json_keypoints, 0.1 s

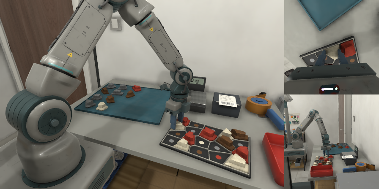R 428 -283 31, 0 0 -100, 91 -42 0, 38. Base. Camera -179 -363 455, 84 33 -43, 36 -93 -1
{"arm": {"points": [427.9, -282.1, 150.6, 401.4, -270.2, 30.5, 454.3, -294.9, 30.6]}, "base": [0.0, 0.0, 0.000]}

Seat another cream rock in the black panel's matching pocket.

{"arm": {"points": [427.9, -282.1, 149.5, 397.0, -268.0, 29.4, 458.9, -297.1, 29.5]}, "base": [0.2, 0.0, 0.000]}
